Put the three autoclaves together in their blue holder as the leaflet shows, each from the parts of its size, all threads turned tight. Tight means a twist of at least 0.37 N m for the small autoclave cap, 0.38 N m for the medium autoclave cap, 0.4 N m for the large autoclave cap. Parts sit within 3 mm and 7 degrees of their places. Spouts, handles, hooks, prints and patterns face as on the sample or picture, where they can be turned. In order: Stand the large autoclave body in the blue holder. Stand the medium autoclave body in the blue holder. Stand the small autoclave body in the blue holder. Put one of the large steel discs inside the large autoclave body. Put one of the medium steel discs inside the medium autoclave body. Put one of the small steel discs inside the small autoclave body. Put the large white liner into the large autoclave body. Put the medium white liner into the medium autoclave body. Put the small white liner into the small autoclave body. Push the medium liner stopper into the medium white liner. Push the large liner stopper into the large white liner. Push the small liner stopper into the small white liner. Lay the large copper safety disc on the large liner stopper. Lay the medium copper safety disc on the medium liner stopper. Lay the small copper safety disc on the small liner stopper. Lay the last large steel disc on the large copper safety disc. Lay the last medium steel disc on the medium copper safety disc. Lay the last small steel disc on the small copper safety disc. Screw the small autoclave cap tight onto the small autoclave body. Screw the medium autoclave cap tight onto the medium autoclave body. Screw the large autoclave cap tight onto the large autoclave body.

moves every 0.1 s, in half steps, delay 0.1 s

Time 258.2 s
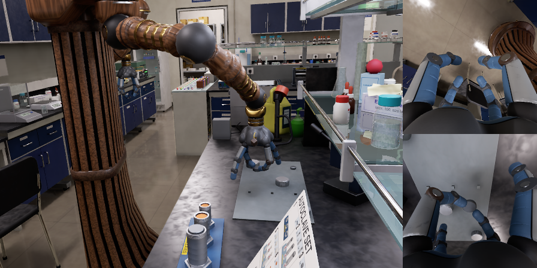C516 R543626553502600500447501585025t500478664i616500676m500523663r384500677e488502482 L378582789500600500592500461059t500540679i539500678m500461678r461500678e323552711

R444482412
R443484413
R443484413498502501500
R444482415i500500501m501480486
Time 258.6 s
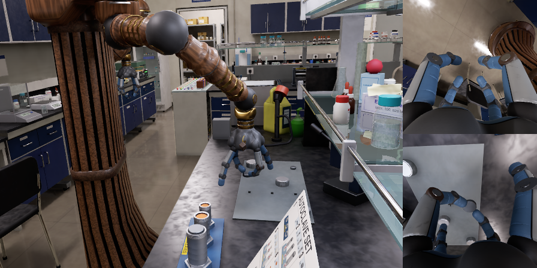C516 R531622533502600500448501585025t500478664i616500676m500523663r384500677e470494471 L378582789500600500592500461059t500540679i539500678m500461678r461500678e323552711

R444482415e421456467
R443484413e422454473
R444484412
R445484413
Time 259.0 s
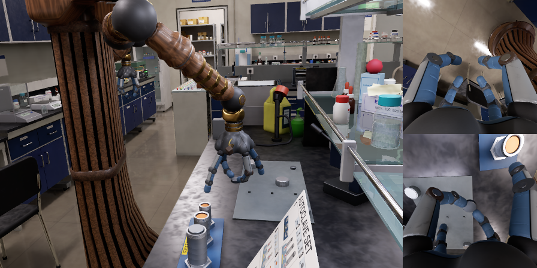C516 R518619514502600500448501585025t500478663i616500677m500523663r384500677e452485464 L378581789500600500592500461059t500540679i539500678m500461678r461500678e323552711

R444484415500502503500
R444482415
R445482413
R447486415e428466497
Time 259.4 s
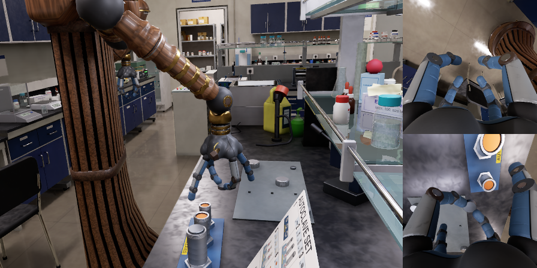C516 R506615494501600500449500586025t500478663i616500677m500523664r384500677e433478461 L378581789500600500592500461059t500540679i539500678m500461678r461500678e323552711

R446490418500502500500e436470501
R449494421e438478501
R453500427e447488502
R463512440
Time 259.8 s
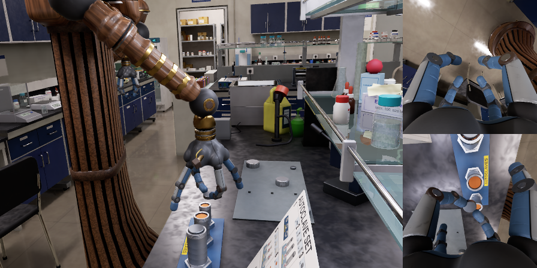C516 R494614476501600500449500586025t500478663i616500677m500523664r384500677e420473462 L377581789500600500592500461059t500540679i539500678m500461678r461500678e323552711

R474528462498502501500
R487530480
R498526494
R500514500
